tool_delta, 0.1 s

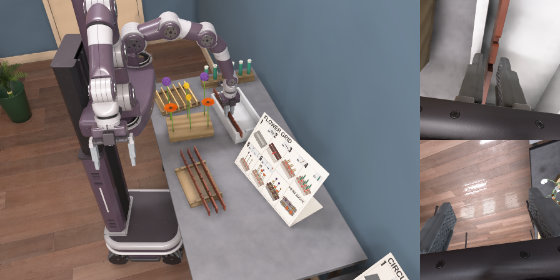R -280 867 737, 4 94 -35, 99 0 14, 94. L 98 1356 1495, 0 100 0, 93 0 37, 20. Base. Camera 1442, 0 72 69, 100 0 0

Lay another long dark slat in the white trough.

R500500500500500500500 L498499488
